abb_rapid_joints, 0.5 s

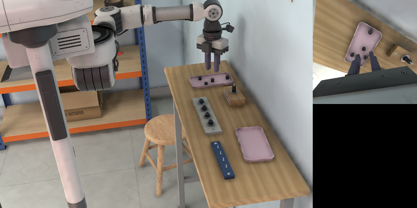R joints -76 91 89 95 89 91 131, 711 255 868, 0 -1 -100, 49 -87 0, 27. Torso joints 600. Base. Camera 120 -1015 1579, 23 82 -52, 95 -31 -7
MoveAbsJ [-76.3,91.0,89.3,95.4,88.6,90.5,131.4], vmax, fine, tool0;
g_MoveTo 26.7;
Set_torso [599.7];
Set_base [0.0,0.0,0.0];

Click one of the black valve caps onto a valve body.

MoveAbsJ [-76.1,90.3,90.2,94.6,90.0,89.3,131.6], vmax, fine, tool0;
